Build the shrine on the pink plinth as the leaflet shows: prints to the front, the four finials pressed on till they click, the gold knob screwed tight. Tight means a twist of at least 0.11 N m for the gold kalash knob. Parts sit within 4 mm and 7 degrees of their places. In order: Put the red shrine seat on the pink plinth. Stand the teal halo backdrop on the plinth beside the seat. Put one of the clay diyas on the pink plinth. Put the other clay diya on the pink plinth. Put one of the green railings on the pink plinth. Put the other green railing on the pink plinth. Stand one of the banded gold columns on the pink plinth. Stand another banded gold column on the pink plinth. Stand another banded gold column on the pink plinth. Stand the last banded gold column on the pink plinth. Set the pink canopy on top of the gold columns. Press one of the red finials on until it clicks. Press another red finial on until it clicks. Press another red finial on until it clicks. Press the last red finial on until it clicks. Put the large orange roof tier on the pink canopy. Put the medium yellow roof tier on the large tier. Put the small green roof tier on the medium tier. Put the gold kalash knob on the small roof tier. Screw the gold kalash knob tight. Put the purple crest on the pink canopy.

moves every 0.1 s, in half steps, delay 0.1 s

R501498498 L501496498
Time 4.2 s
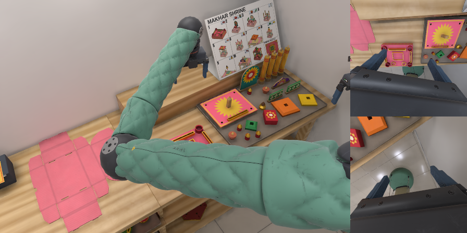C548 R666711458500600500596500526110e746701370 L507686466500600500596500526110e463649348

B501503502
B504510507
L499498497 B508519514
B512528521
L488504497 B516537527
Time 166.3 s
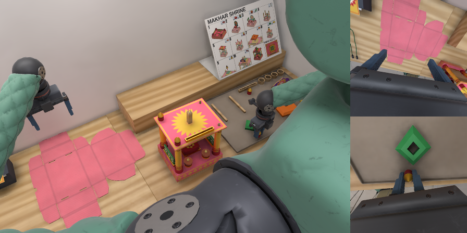C548 R584758452500600500577500564021e687631436 L387685414500600500582500557110e384649288

R487438496
R473420497e496478513
R457412499e487484518
R445412498e476496521
R435416498500500500500
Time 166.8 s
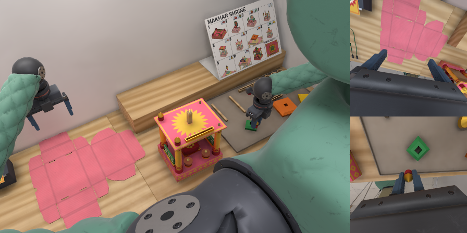C548 R575737452500600500577500564021e687625438 L387685414500600500582500557110e384649288

R428422496
R425426497
R423430498
R421432498
R419432497
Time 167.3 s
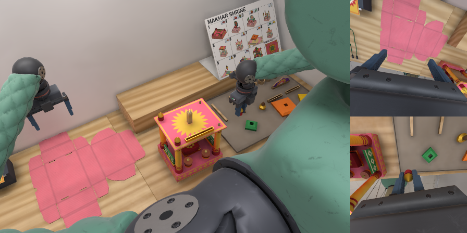C548 R555718452500600500577500564021e676629445 L387685414500600500582500557110e384649288

R421430498e428512540
R421430498e424512539
R419432497e421516536
R418432496e415516537
R422436497
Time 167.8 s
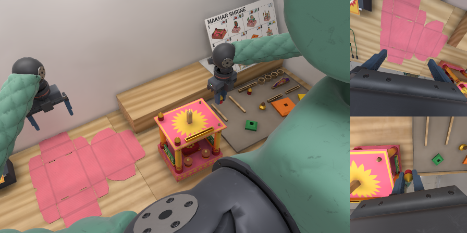C548 R533700452500600500577500564021e659631454 L387686414500600500582500557110e384649288

R421446498
R429466498
R452490497
R479508500
R496510499
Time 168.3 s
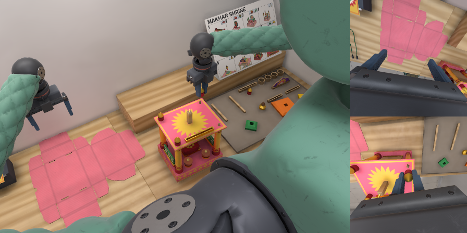C548 R517694453501600500577500564021e644635459 L386686414500600500582500557110e383649288

hold
hold
hold
hold
hold
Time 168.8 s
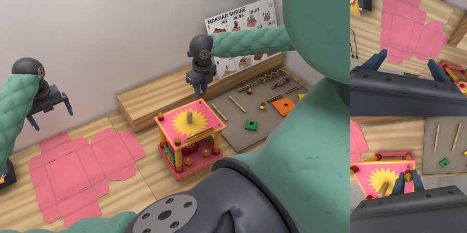C548 R517694452500600500577500564021e643635459 L386685414500600500582500557110e383649288

R501508499
R501520499
R501526499
R503528497
R503528497
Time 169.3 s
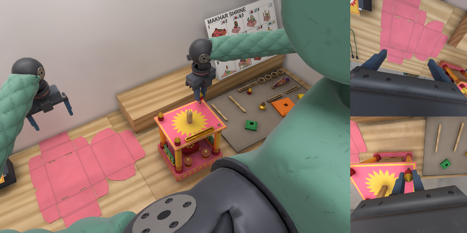C548 R517700453500600500577500564021e643637458 L386686414500600500582500557110e383649288

R501526499
R501520499
R501516499
hold
hold
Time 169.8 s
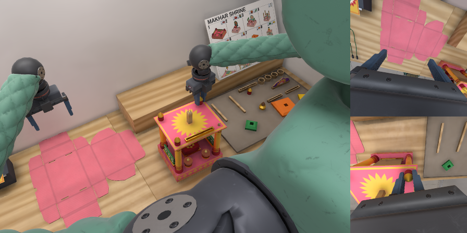C548 R517704452500600500577500564021e643639458 L386685414500600500582500557110e383649288

R501498499
R503490500e490496505
R503490500e492494506
hold
hold
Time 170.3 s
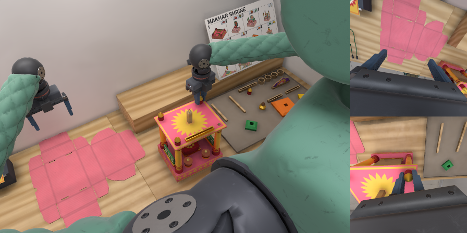C548 R517704453500600500577500564021e643638458 L386686414500600500582500557110e383649288

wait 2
R501496499
R501496499
hold
R503496497
hold
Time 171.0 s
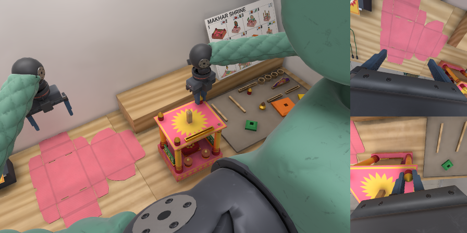C548 R517703453500600500577500564021e643638458 L386686414500600500582500557110e383649288

hold
hold
R501502499
R501506499
R501504499
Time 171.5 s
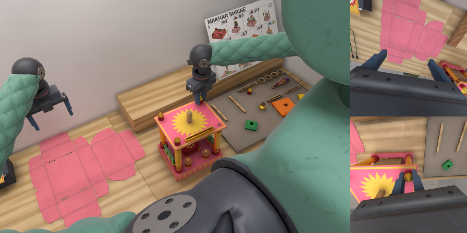C548 R517704452500600500577500564021e643638458 L386686414500600500582500557110e383649288

R503500500500500500514
hold
hold
hold
R500494497
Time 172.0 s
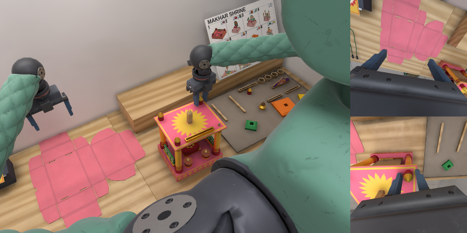C548 R517704453500600500577500564035e644638458 L386686414500600500582500557110e383649288

R500486497
R501474499
R501456499
R504440501
R522440517500504500500
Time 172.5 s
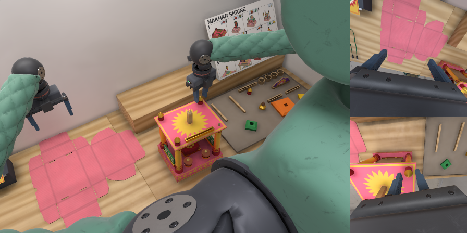C548 R517698453500600500577500564035e644637459 L386686414500600500582500557110e383649288

R541450538500508500504
R559486557500512500500
R568524567500514500500e547482486
R571548570500516500500
R568552567500516500500
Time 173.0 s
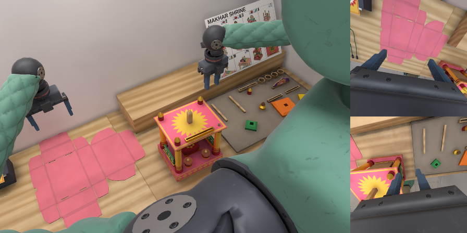C548 R532696468500600500584500555039e658629456 L387685414500600500582500557110e383649288

R567556566501514499500
R567554566503514500500
R565554565501514501500
R565554565500514500500
R567554563500514500500e512502492
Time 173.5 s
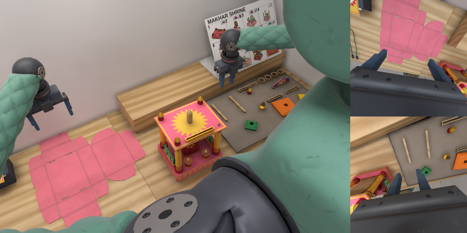C548 R551712487500600499590500543039e669628450 L387685414500600500582500557110e383649288

R565552565503514500500e508502494
R565552565503514500500e504506496
R565556565500514500500
R567554566500514500500
R565550565503514500500
